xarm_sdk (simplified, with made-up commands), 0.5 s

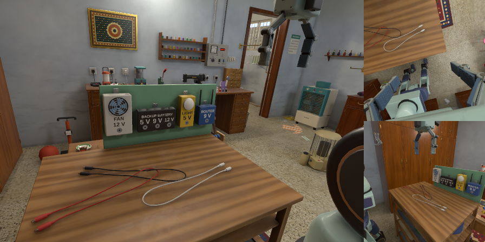R 372 -220 452, 0 0 -100, 0 -100 0, 138. Base. Camera -4 255 470, 85 -41 -33, -42 -91 6
arm.set_servo_cartesian([372.2, -220.0, 451.8, 180.0, 0.0, 0.0])
arm.set_gripper_position(850)
base.move(0.0, 0.0, 0.0)

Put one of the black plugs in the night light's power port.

arm.set_servo_cartesian([372.3, -220.0, 451.7, 180.0, 0.0, 0.0])
base.move(35.0, -52.2, 1.1)
